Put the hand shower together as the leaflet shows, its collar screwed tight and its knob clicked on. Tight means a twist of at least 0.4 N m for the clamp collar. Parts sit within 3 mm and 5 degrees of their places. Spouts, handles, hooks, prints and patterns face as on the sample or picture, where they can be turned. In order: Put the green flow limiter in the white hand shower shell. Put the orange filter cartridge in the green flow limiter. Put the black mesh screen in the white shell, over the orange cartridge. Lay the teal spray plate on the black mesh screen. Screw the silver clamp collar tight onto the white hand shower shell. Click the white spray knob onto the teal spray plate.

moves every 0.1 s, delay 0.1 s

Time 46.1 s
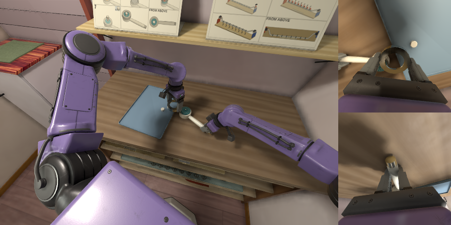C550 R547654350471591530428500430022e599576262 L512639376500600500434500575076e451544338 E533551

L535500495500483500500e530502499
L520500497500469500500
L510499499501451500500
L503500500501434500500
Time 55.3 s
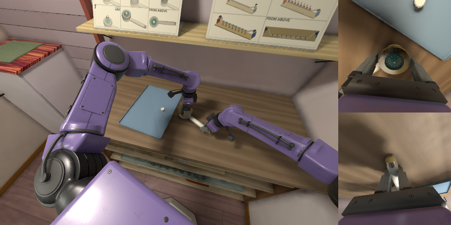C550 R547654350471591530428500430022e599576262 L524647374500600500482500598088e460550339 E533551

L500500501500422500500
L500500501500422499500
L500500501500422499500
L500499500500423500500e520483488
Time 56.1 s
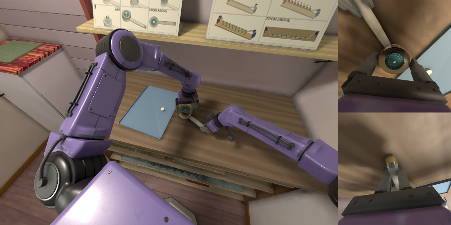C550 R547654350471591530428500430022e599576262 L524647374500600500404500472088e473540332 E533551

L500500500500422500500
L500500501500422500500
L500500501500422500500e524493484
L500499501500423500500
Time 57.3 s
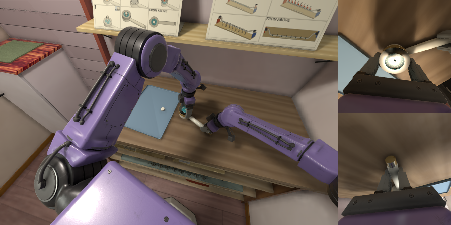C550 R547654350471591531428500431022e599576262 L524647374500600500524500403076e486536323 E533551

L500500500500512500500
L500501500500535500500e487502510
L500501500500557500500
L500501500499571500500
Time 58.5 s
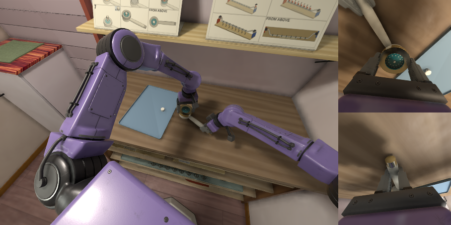C550 R547654350470591530428499431022e599576262 L524647374499600501400499501076e470541333 E533551

L500500500499578500500e476519513
L500500500499578500500
L500500500499577500500
L500500501499577500500e481521510
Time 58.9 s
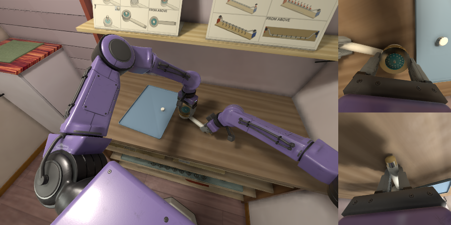C550 R547654350470591530428500430022e599576262 L524647374500600501434499575076e463547338 E533551

L499500500499578501500
L499500500499578501500
L499500500500578501500e486520507
L499500500500578501500
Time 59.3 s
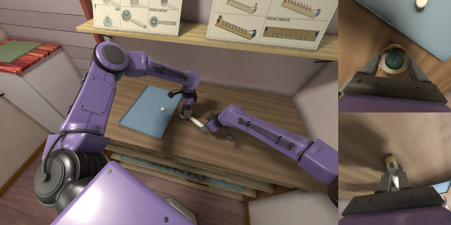C550 R547654350470591530428500431022e599576262 L524647374500600500521500598076e456554341 E533551

L500501500500578501500
L499501501500578501500
L500501501500578501500e491517503
L500501501501578501500
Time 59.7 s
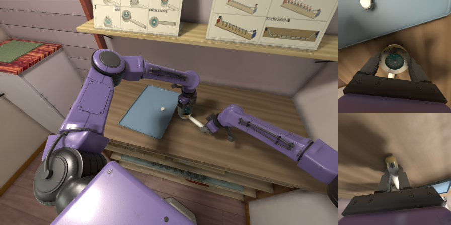C550 R547654350471591530428500431022e599576262 L524648374501600500581500558076e454558342 E533551

L500501501501578501500
L499501501501578501500e493515502
L499501500501578501500
L499501500501578501500e494517502
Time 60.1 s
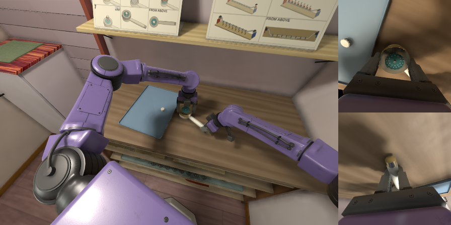C550 R547654350471591530428500431022e598576262 L524648374501600499598499479076e451563343 E533551

L500501500501578501500
L500501501501578501500
L500501501501566500500
L500501501501543500500
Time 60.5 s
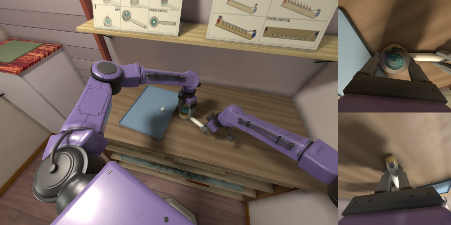C550 R547654350471591531428500431022e599576262 L524648374500600499550499413076e450568343 E533551

hold
hold
hold
hold
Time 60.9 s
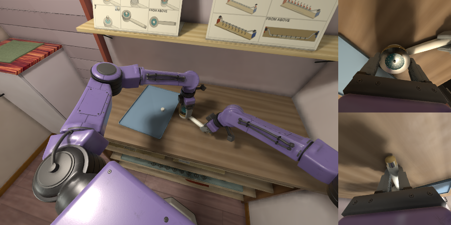C550 R547654350471591531428500431022e598576262 L524648374500600500524500403076e449569344 E533551

L500501500500500500512
hold
hold
hold
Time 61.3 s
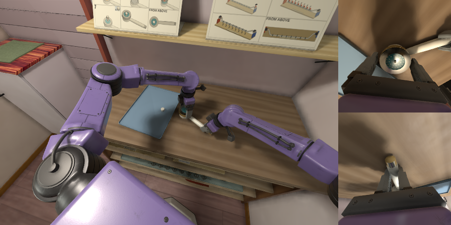C550 R547654350471591530428500430022e599576262 L523648374500600500524500403088e449569343 E533551

L500499500500496500500
L500499500500477500500e500499500
L500500500500454500500
L501500500500435500500
L501500500500426500500e505488499
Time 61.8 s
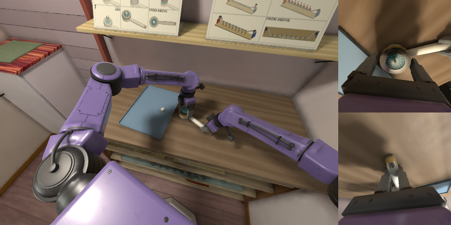C550 R547654350471591530428500430022e599576262 L523648374500600500549500413088e449568343 E533551

L500500500500423500500
L500500500500423500500
L500500500500422500500e507485498
L500500500500422500500
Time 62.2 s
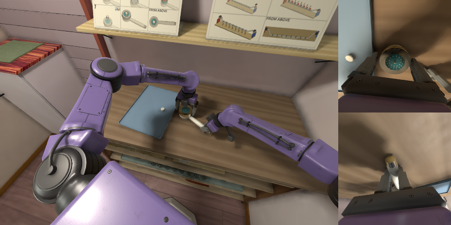C550 R547654350471591531428500431022e599576262 L524648374500600500594500466088e451565343 E533551

L500500500500422500500e507487498
L500499500500422500500
L500500500500422500500
L500500500500422500500
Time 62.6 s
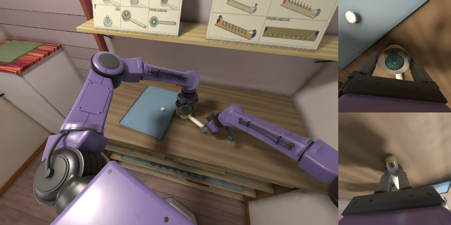C550 R547654350471591530428500430022e599576262 L523648374500600500583500556088e454559342 E533551

L500500500500422500500e511483495
L500499500500422500500
L500499500500422499500
L500499500500423499500e513483494
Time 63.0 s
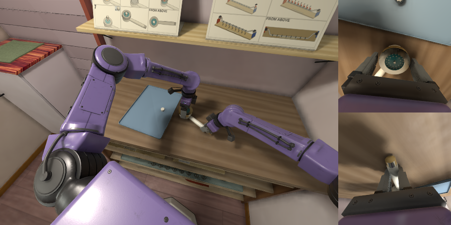C550 R547654350471591530428500430022e599576262 L524648374500600500513500599088e458553340 E533551

L500500501500422499500
L500500501499422500500
L500500500499422500500e518484491
L500499500500422500500
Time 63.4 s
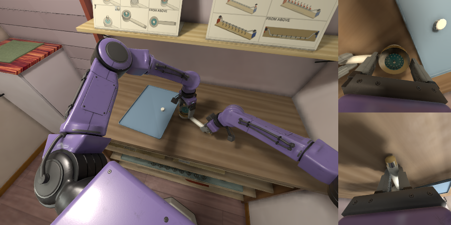C550 R547654350471591531428500430022e599576262 L524648374500600500435500576088e463548338 E533551

L500500500500423500500
L500500500500422500500e521484488
L500500501500422500500
L500500501500422500500
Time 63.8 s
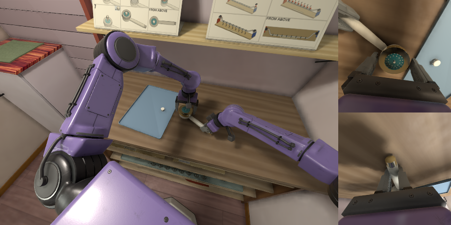C550 R547654350471591531428500430022e599576262 L524647374500600500401500514088e468543335 E533551

L500499501500423500500e523487486
L500499500500423500500
L500499500500423500500
L500500500500422500500e524492484
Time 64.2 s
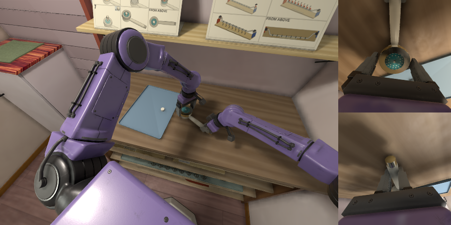C550 R547654350471591530428500430022e599576262 L523648374500600500431500428088e477539330 E533551

L500500500500422500500
L500500500500426500500
L500500501500446500500
L500500501500468500500
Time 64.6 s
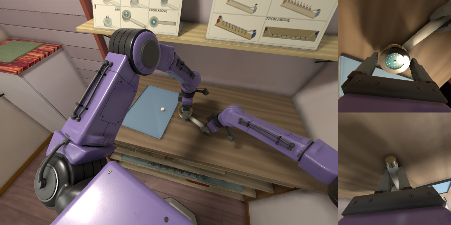C550 R547654350471591530428500431022e599576262 L523647374500600500506500400088e484537325 E533551

hold
L500500500500496500478
L500500500
hold
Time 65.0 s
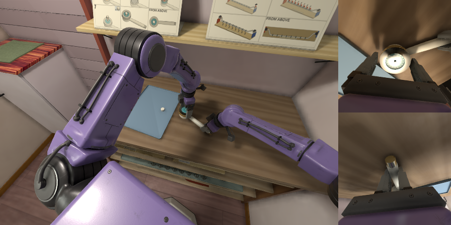C550 R547654350471591531428500431022e599576262 L524647374500600499525499403076e485537324 E533551

hold
L500500500501505500500
L500500500501524500500e491501506
L500500500500546500500
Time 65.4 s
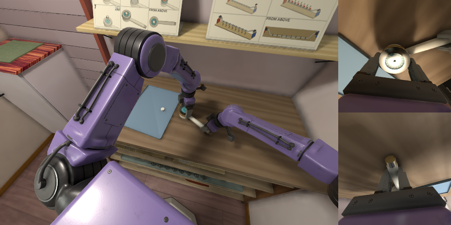C550 R547654350471591531428500431022e599576262 L524647374501600500519500402076e485537324 E533551

L500500500500565501500
L500500501500574500500
L500500501500577500500e474508517
L500500501500577500500
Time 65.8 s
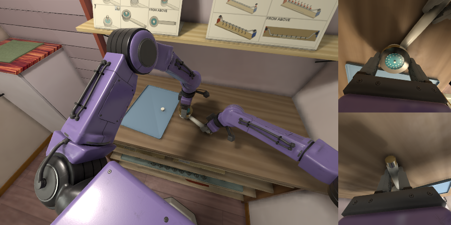C550 R547654350471591530428500431022e599576262 L524647374500600500459500409076e480538327 E533551

L500500500500578500500
L500500500499578500500e473513517
L500500500499578500500
L500500500499577500500
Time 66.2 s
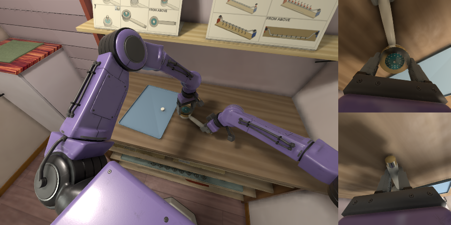C550 R547654350470591530428500430022e599576262 L524647374499600501405500470076e473540332 E533551

L500500500499577500500e475518514
L500500500499578500500
L500500500499578500500
L499500500499578500500
